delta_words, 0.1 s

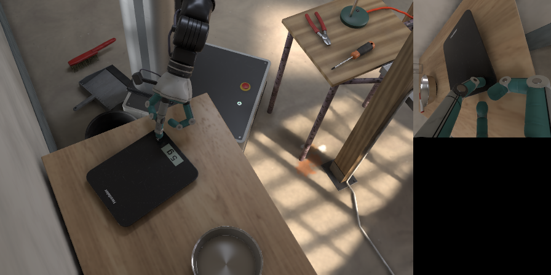R -79 967 573, -29 70 -66, 28 72 64, 10, tips 0 -1 147, 16 9 109, -16 9 109. Camera 1000, 3 86 50, 100 -3 0

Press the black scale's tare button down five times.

R up 17 tipnear 5 tipleft 2 close 1t500502500i500500500m500500500
